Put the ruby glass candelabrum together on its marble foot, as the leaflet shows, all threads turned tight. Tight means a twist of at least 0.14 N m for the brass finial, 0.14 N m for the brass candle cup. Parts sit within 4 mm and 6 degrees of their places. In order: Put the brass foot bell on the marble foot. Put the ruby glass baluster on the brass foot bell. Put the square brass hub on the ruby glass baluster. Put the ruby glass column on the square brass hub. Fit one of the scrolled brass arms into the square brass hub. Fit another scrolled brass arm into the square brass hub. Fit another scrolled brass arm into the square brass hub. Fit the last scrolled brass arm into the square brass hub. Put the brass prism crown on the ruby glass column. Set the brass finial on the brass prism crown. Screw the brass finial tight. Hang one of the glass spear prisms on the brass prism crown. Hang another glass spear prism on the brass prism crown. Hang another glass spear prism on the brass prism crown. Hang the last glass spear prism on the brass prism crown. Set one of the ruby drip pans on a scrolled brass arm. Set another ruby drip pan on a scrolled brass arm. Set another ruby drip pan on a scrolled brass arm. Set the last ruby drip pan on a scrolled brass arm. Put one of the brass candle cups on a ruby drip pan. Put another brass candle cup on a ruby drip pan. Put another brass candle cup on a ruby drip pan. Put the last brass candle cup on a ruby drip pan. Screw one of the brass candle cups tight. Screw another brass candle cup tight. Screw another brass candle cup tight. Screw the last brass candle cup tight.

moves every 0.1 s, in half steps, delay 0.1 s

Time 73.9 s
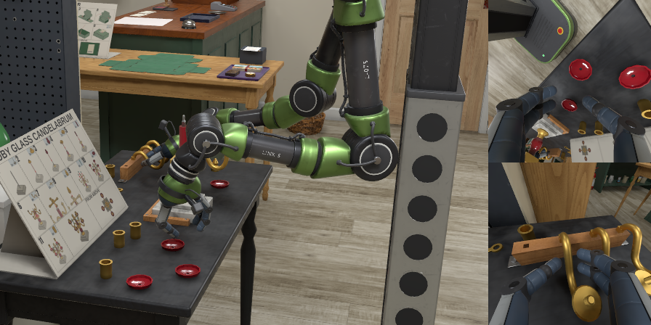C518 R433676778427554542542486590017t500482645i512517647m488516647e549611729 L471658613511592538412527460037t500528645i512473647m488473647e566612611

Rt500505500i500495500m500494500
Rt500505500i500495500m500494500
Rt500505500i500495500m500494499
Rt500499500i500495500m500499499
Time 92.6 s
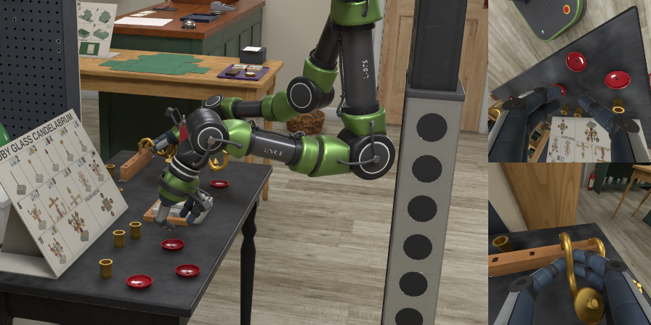C518 R436668791426554541539486591005t500489645i512511646m488510647e549610733 L467649605491584553435535433025t500522646i512480646m488480646e564612614

R509446412502466502500 L476438438532416507500
R512452389500460502500 L476438438532418507500
R513458374500458500500 L478440439535418509500
R513464368498458500500 L476440440535418509500
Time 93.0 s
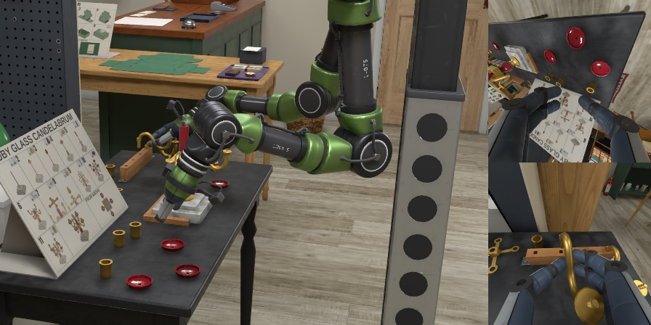C518 R437660774419553525520485597004t500489645i512511646m488510647e555612727 L462639595461573556470548418025t500522646i512480646m488480646e562612616

R513470366498458498500 L478440439537418508500
R513474366498458498500 L478440439537418510500
R512476370498460500500 L478440439537420510500
R512480379498462500500 L478440439538420512500
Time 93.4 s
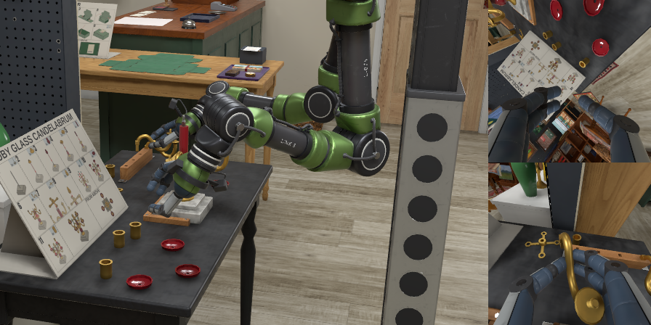C518 R439655752416554505497486599004t500489645i512511646m488510647e559613722 L457629584433559545505564424025t500522646i512480646m488480646e562612618

R511482401498470500500 L478440439538420512500
R508486426500476500500 L480440439538420514500
R507490457500486500500 L480440439540420516500
L480440439540420516500
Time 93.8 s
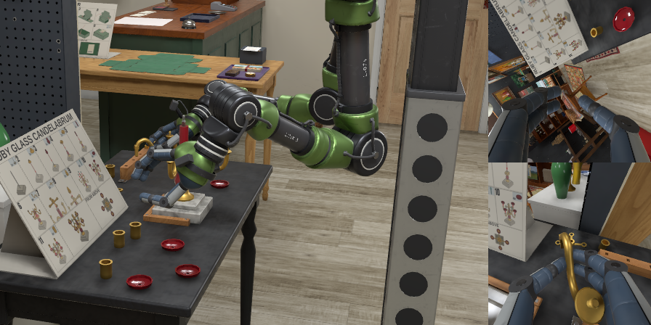C518 R441653738416554493483486598004t500489645i512511646m488510647e561614720 L453619574414546521529580448025t500522646i512480646m488480646e560612618

R503498493 L481438441541420518500
L481438441541422518500
L480438439541422519500
L482440438542422521500
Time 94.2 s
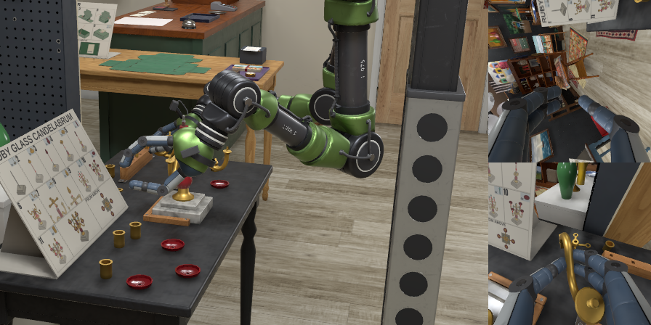C518 R441653737416554492482486597004t500489645i512511646m488510647e561614720 L449608563407535489537592483025t500522646i512480646m488480646e557613615

L482442438540422522500
L482440438540422524500
L482440438540422524500
L483440440540424524500
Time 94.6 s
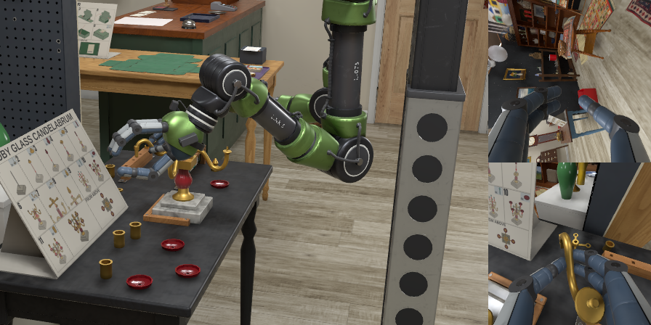C518 R441653737416554492482486597004t500489645i512511646m488510647e561614720 L446599552415530456524595519025t500522646i512480646m488480647e550614610

L484446446536432523500
L488456456529442520500
L493470471518462515500
hold
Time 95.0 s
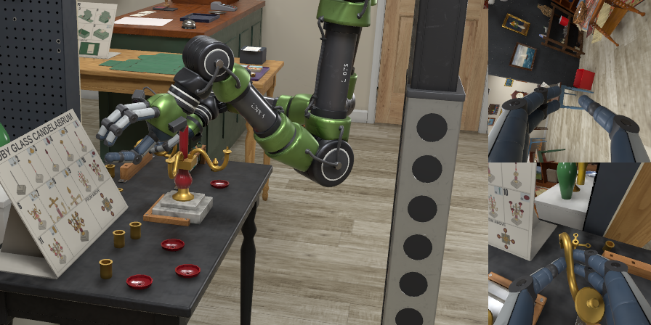C518 R440653737416554492482486597004t500489645i512511646m488510647e561614720 L443591544431531435502591541025t500522646i512480646m488480647e539614604

hold
hold
L502498502500500500500
hold
hold
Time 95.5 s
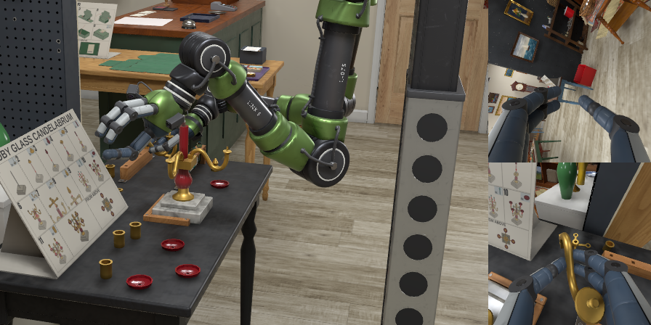C518 R441653737416554492482486597004t500489645i512511646m488510647e561614720 L443590543432531433500591542025t500522646i512480646m488480647e539614604

B500498500
B501493499
B503485497
B505476496
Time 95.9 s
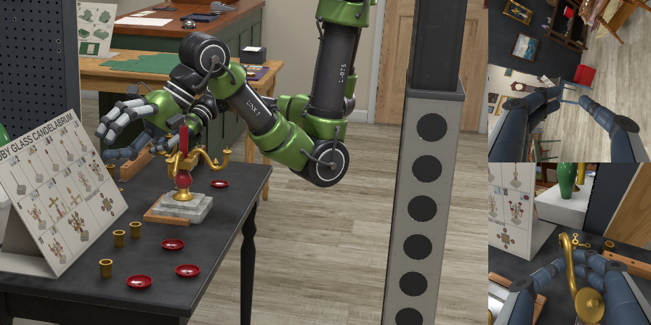C518 R441653738416554492482486597004t500489645i512511646m488510647e562614723 L443591545432531433500591542025t500522646i512480646m488480647e539614607

B507468494
B508461493
B509454492
B510447491
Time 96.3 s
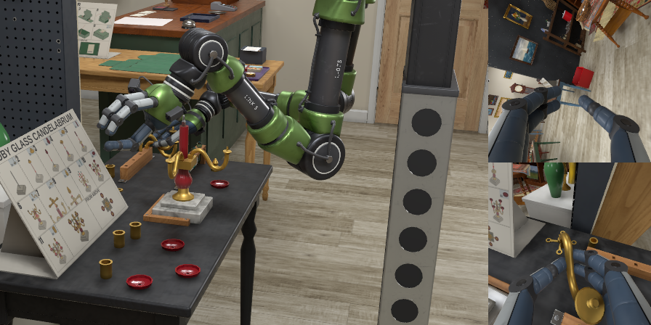C518 R442653755416554494484486598004t500489645i512511646m488510647e563614739 L441591562431531435501591542025t500522646i512480646m488480647e538614623

L504498499 B511442490
B512437489
B513433488
B513430488
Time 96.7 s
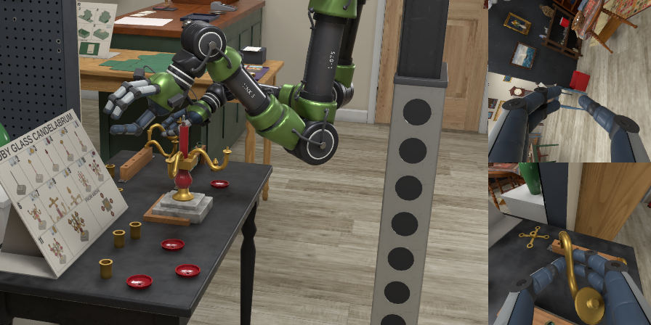C518 R446653784416554496487486598004t500489645i512511646m488510647e567614765 L440591590429531437502591542025t500522646i512480646m488480647e538614650

Rt500515493i500487495m500485493 B513428487
B514427487
B514426487
B514427488
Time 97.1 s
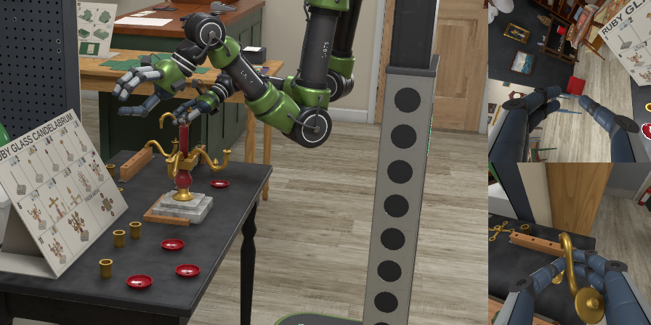C518 R452653819416554499490486599005t500489645i512511646m488510647e572614796 L439590626427531439504591542025t500522646i512480646m488480647e539614682

B513428488
B513431488
B512435488
B512440489
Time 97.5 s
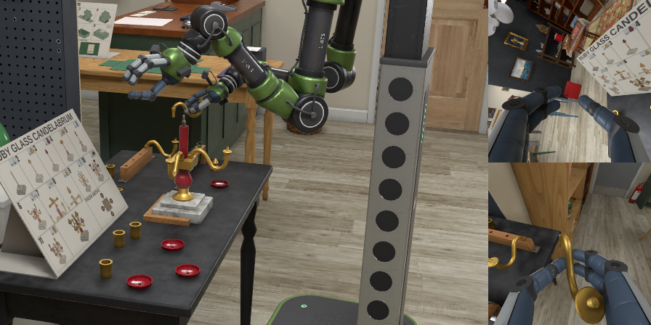C518 R459653853416554502494487599005t500489645i512511646m488510647e578614825 L439590661425531442505591541025t500522646i512480646m488480647e541614713

B511445490
B510450491
B508457492
B507464494
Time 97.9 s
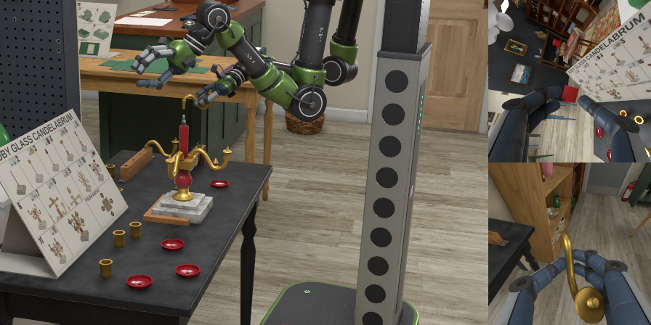C518 R466653879416554504496487599005t500489645i512511646m488510647e583614847 L440590688423531444506591541025t500522646i512480646m488480647e543614735

B505472495
B504480497
B502489498
hold
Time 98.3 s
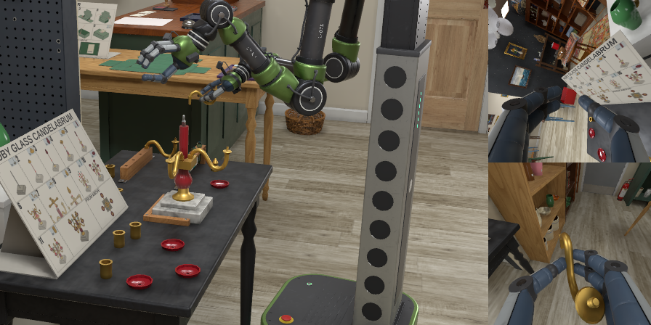C518 R469653892416554505498487599005t500489645i512511646m488510647e585614856 L441590700423531445507591541025t500522646i512480646m488480647e544614744

hold
hold
hold
hold
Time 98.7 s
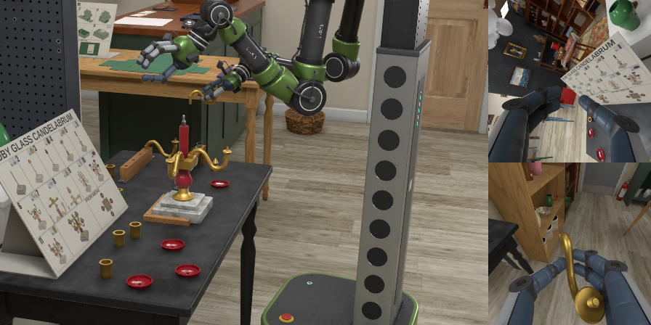C518 R469653891416554506498486599005t500489645i512511646m488510647e585614856 L440591700422531445507591541025t500522646i512480646m488480647e544614744

hold
hold
hold
hold
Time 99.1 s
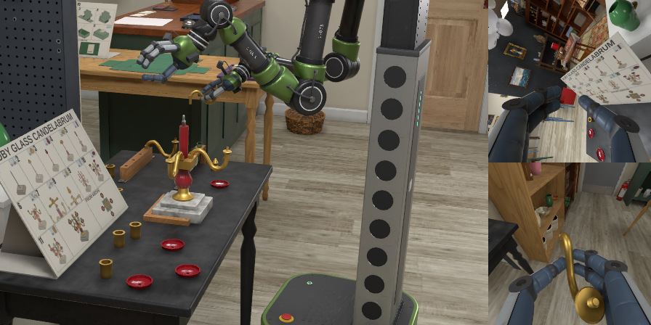C518 R469653892416554506498486599005t500489645i512511646m488510647e585614856 L440590700422531445507591541025t500522646i512480646m488480647e544614744

R502494478500496500500
R502492452500490500500
R502488415500484500500
R503484389500478500500
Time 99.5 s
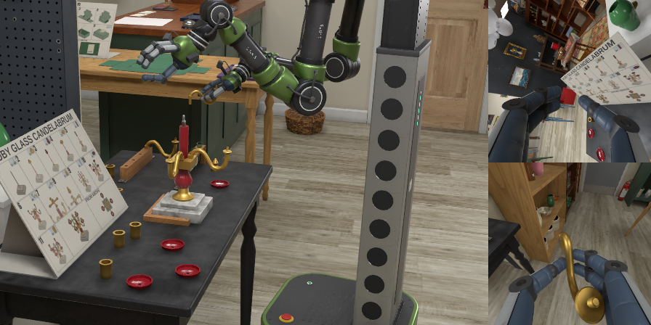C518 R469652887416554503495486599005t500489645i512511646m488510647e587614854 L440591700422531445507591541025t500522646i512480646m488480647e544614744

R502480370500474500500
R501478364500472500500
R501478362500472500500
R502480361498472501500
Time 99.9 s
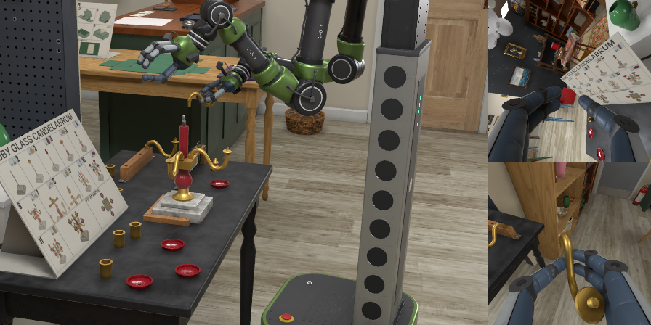C518 R469649866417555492481486597005t500489645i512511646m488510647e591614851 L440591700423531445507591541025t500522646i512480646m488480647e544614744

R502480359497472499500
R503480358497470499500
R502478359500470500500
R502478359498470501500
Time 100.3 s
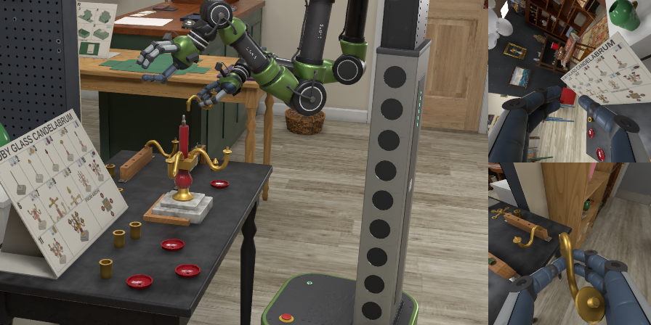C518 R469646843419555478466487593005t500489645i512511646m488510647e592614850 L440591700423531445507591541025t500522646i512480646m488480647e544614744

R502478359498472501500
R502478359498472501500
R502478361498472501500
R502478361498472501500
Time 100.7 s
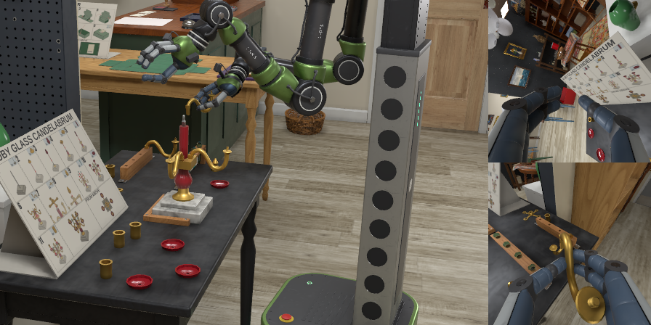C518 R469643819424555466452487587005t500489645i512511646m488510647e589614850 L440591700423531445507591541025t500522646i512480646m488480647e544614744

R504478360498472501500
R503478358498472501500
R503478358498472501500
R502478359498472501500
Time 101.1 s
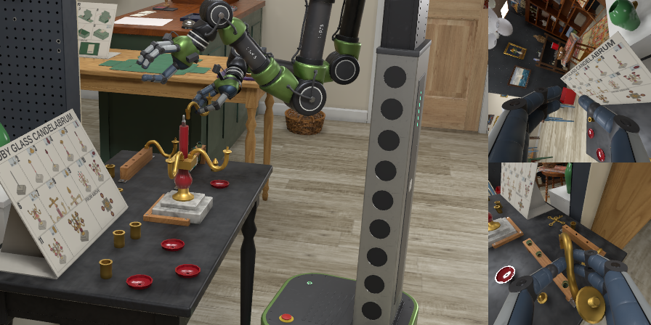C518 R469640795430555454439487578005t500489645i512511646m488510647e582613848 L440591700423531445507591541025t500522646i512480646m488480647e544614744

R502478359498472501500
R502478361500472500500i500486494
R502480361500472500500
R502480361500472500500
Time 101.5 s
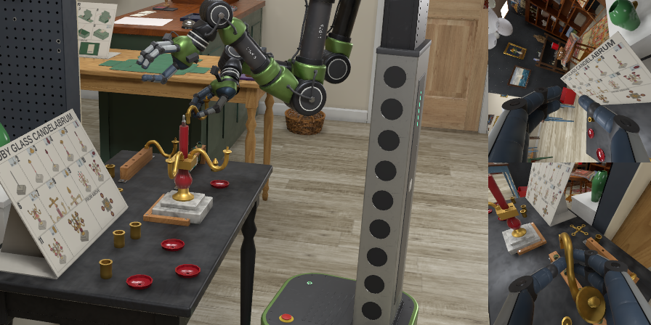C518 R470637772438554444428487568005t500489645i512511646m488510647e572611842 L440591700423531445507591541025t500522646i512480646m488480647e544614744

R503482358498472501500
R503482358498472501500
R502488359500472500500
R501494362502474499500
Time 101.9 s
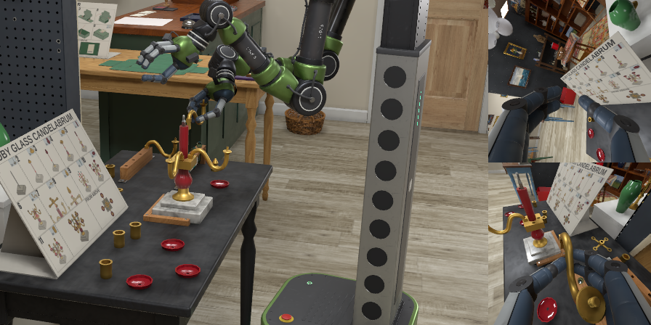C518 R470634748447554435418487556005t500489645i512511646m488510647e560606832 L440591700423531445507591541025t500522646i512480646m488480647e544614744

R498504372503474501500
R497514385503478501500
R495522412503484501500
R495526439
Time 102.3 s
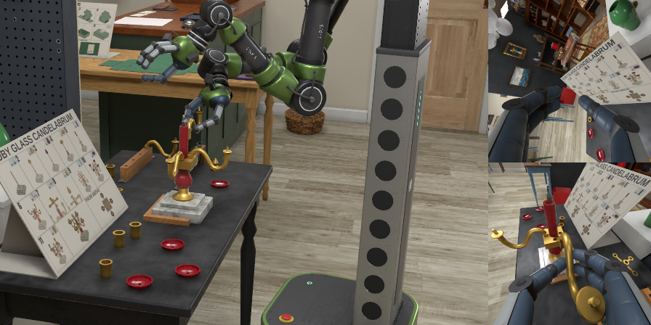C518 R469636726457555429411486543005t500489645i512511646m488510647e549598820 L440591700423531445507591541025t500522646i512480646m488480647e544614744

R498520468
hold
hold
hold
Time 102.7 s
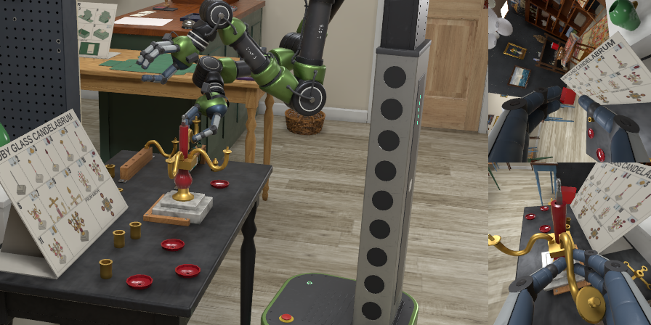C518 R469639720458555428410486541005t500489645i512511646m488510647e547595817 L440591700422531445507591541025t500522646i512480646m488480647e544614744

hold
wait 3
R503498503
hold
hold
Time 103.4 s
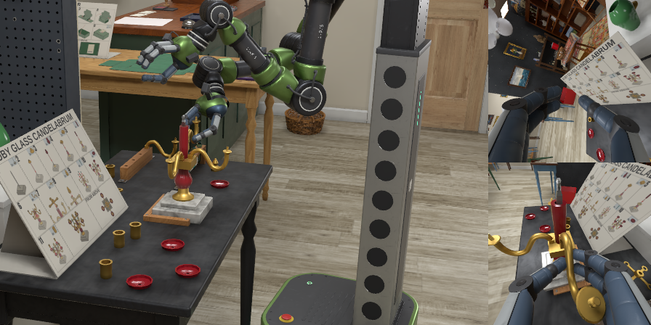C518 R469639721458555428410486541005t500489645i512511646m488510647e547595817 L440591700422531445507591541025t500522646i512480646m488480647e544614744

hold
R499504492504500505500
R498510484507502508500
R498510484
hold
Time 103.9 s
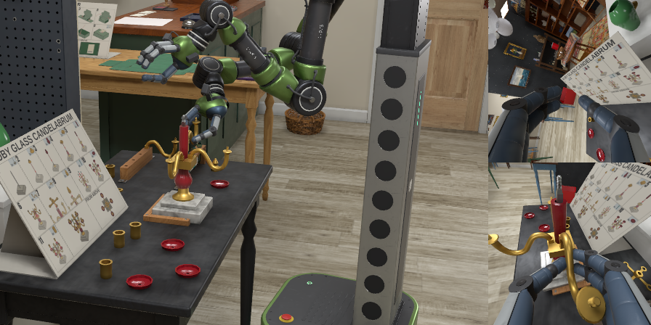C518 R468640719457556429411483541005t500489645i512511646m488510647e546594815 L440591700422531445507591541025t500522646i512480646m488480647e544614744

R504502499501500502500
R503498501
hold
hold
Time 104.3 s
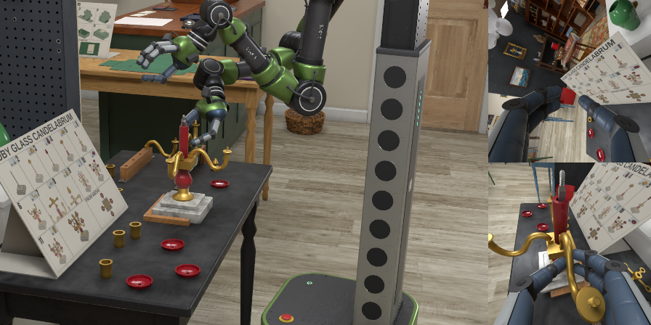C518 R468641718456556430411481541005t500489645i512511646m488510647e546594815 L440591700422531445507591541025t500522646i512480646m488480647e544614744

R503502501
R503506501
R503510501
R503512501
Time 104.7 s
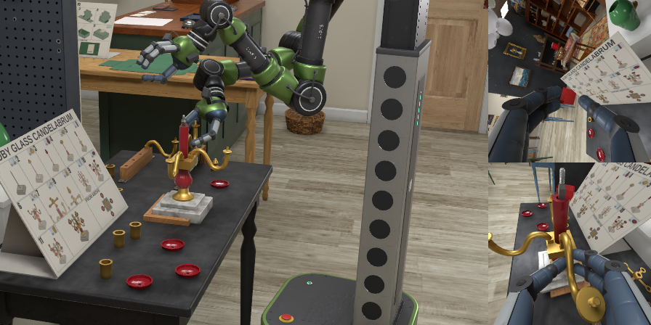C518 R468642718456556430411482541005t500489645i512511646m488510647e546593815 L440591700422531445507591541025t500522646i512480646m488480647e544614744

hold
hold
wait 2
R503506501500502500500
R503512501
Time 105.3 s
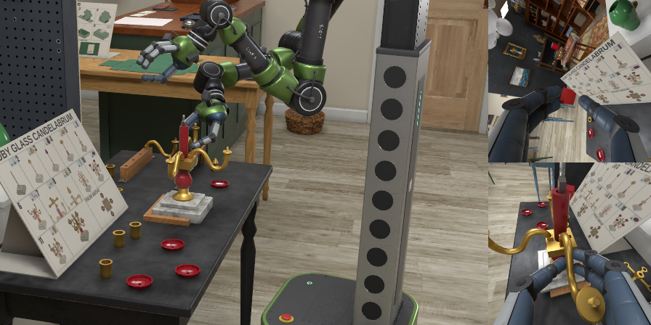C518 R468643718456556430411482541005t500489645i512511646m488510647e546593815 L440591700422531445507591541025t500522646i512480646m488480647e544614744

R503518503
R503518501
R503514503t500514494i500485494m500484493
hold
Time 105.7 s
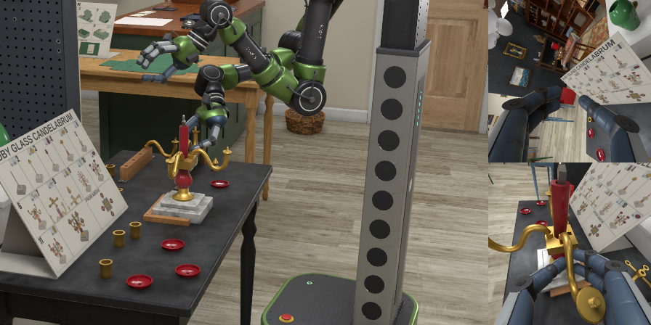C518 R468646718455556430411482542005t500489645i512511646m488510647e545593815 L440591700422531445507591541025t500522646i512480646m488480647e544614744

hold
hold
R503498501
hold
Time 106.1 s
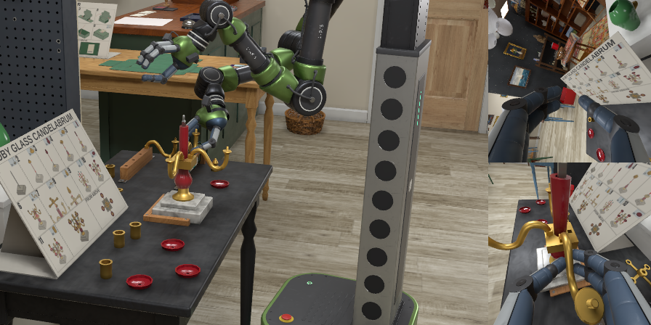C518 R468647718455556430411482542005t500488645i512510646m488510646e545593815 L440591700422531445507591541025t500522646i512480646m488480647e544614744

Rt500508497i500493497m500492497
Rt500499500i500499500m500499500
Rt500499500i500502500m500501500
Rt500498500i500503500m500503500
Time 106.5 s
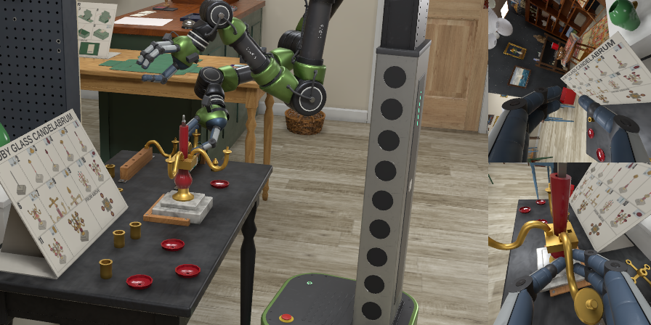C518 R468647718455556430411482542008t500486646i512511647m488511647e545593815 L440591700422531445507591541025t500522646i512480646m488480647e544614744

Rt500497500i500504500m500504500
Rt500492500i500508500m500509500
hold
Rt500495500
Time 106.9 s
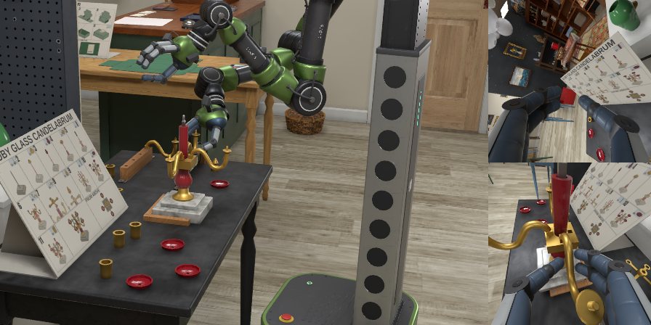C518 R468647718455556430411482542021t500480646i512518647m488518647e545593815 L440591700422531445507591541025t500522646i512480646m488480647e544614744

hold
hold
R503488501
R503468501 L503498501500498500500
R503446501
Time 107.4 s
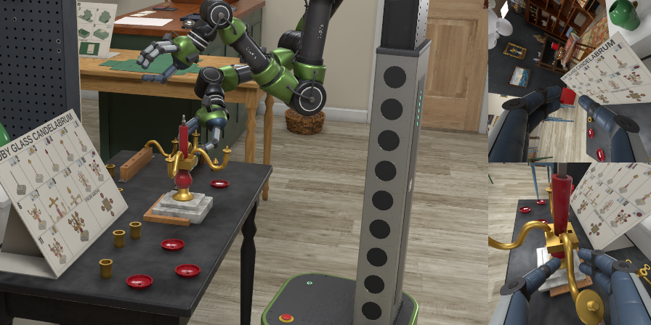C518 R468646718455556430411482542025t500479646i512520647m488521647e546593815 L440591700422531445507591541025t500522646i512480646m488480647e544614744

R503430503 L503498501500500500500
R507426523500504500500
R511428554501508497500 L503498501500500500500
R517440590502512495500 L503504512503500501500
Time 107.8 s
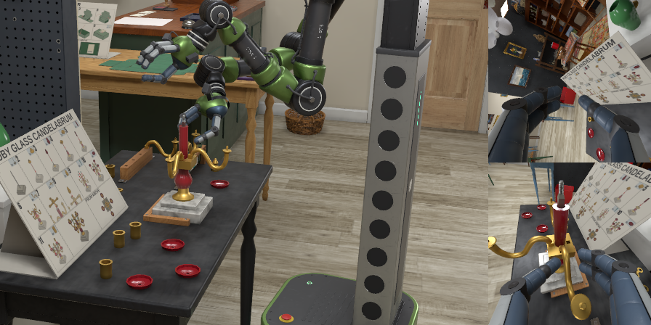C518 R468636720455556431412482543025t500479646i512520647m488521647e549596818 L440591700423531445507591541025t500522646i512480646m488480647e544614744

R525458615506512493500 L503514529509504501500
R531478632510514494500 L503530555517508500500
R535496637515514494500 L502546581526510500500
R536508638517514493500 L503558598532512498500
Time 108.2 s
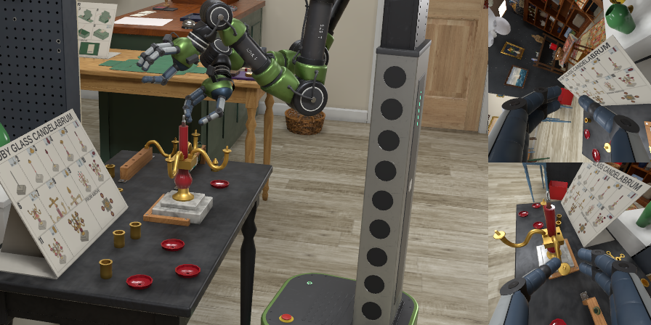C518 R472629739452561437414483549025t500479646i512520647m488521647e558605829 L440594705421534448508588546025t500522646i512480646m488480647e547614746

R537518636519514494500 L503566609536512498500
R537522636519514494500 L502568613540514497500
R539526635519514494500 L501570616540514499500
R539526635521514494500 L502568618540514499500
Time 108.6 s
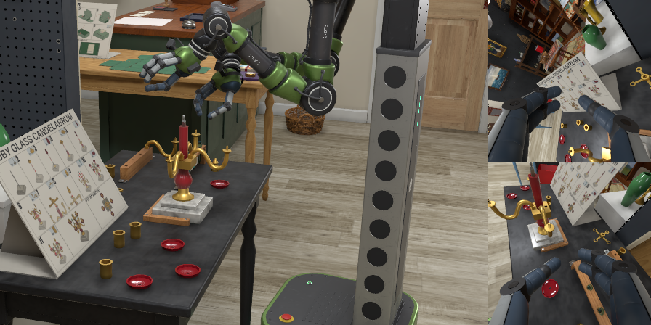C518 R477632761449568447418480554025t500479646i512520647m488521647e568610838 L440605723419544462512577563025t500522646i512480646m488479647e555614748

R539528635521516494500 L502570618540514497500
R541528634521516494500 L502568618540514497500
R540528633521516494500 L502570618540514497500
R540528633522516496500 L502568618540512497500
